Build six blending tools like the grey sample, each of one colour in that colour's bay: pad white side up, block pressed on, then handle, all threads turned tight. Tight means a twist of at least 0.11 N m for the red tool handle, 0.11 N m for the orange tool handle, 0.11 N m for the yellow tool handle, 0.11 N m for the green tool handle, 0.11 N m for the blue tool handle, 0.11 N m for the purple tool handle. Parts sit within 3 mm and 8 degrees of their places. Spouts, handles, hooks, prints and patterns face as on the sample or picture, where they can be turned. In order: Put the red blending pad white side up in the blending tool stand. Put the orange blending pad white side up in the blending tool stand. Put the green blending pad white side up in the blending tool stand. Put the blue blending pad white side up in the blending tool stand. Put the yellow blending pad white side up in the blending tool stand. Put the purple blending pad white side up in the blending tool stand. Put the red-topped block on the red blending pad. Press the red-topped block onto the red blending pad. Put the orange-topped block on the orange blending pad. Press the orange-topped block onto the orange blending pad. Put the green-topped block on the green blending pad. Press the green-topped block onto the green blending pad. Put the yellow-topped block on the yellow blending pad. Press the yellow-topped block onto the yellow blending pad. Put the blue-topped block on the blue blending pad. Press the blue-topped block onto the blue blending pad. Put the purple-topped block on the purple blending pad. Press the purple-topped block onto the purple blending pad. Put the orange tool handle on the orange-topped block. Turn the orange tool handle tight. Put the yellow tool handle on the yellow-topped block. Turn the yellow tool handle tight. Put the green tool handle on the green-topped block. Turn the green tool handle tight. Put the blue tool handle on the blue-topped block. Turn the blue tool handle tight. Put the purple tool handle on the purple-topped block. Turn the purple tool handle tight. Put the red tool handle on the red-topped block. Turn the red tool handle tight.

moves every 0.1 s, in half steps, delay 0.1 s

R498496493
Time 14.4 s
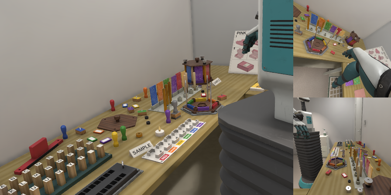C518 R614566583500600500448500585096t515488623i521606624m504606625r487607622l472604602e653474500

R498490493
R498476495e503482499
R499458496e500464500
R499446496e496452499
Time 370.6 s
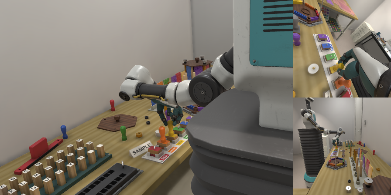C518 R510612517499600501600500509014t514531624i524559626m506561625r490542556l478541551e537560453

hold
hold
R499500496498502499500t505518494i498489496m500491496
R499496496498496499500t502506499i499496499m500497499
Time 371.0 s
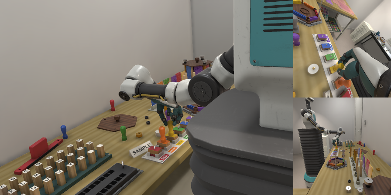C518 R510612517500600501600500508014t514531624i524559626m506561625r490542556l478541551e537559454

R499498496498456499500t500499500i500501500m500501500
R499498496500414500500t499497500i500503500m500503500
R500498494500390500500t499496500i500505500m500505500
R500496494500386500500t500492500i500511499m500509500r500500503l500499501
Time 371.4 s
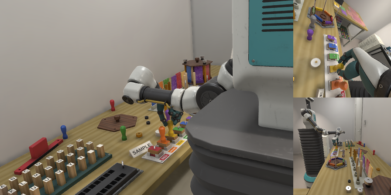C518 R510612517499600499583501555021t514527624i525563626m506564625r490542556l478541551e545568445

R501496496502386501500t500495500i499509499r500499504l501498505
R501496498502386501500t501498500i499505500m500504500r500500505l500499504
R501496498503386499500r500499504l500499503
R501496498502386501500r500500503l500500502
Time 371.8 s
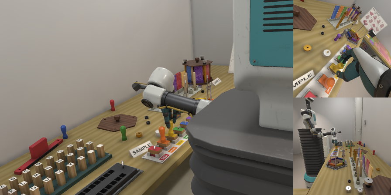C518 R510612517500600499516501599033t515523624i524571625m506570625r490542561l478540555e563577436

R501496498500388500500
R501496498500388500500r500500502l501500502
R499496497499390502500
R499496497499394502500r500500502l500500502
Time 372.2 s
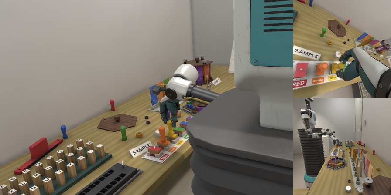C518 R510611517501600500440501580032t515523624i524571626m506570625r490541564l479539558e583576444

R498496499499396502500r500499501l500500502
R498496499499396502500r500499501
R498496499497396501500
R501496498497396501500r500499501
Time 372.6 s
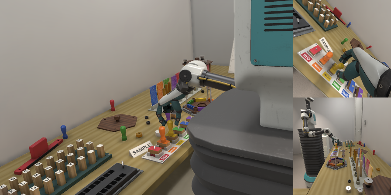C518 R510611516501600500401501517032t515523624i524571626m506570625r490541565l479539559e592568460

R500496500497398501500
R500496500498394499500
R498494499498392499500
R497494497498390499500
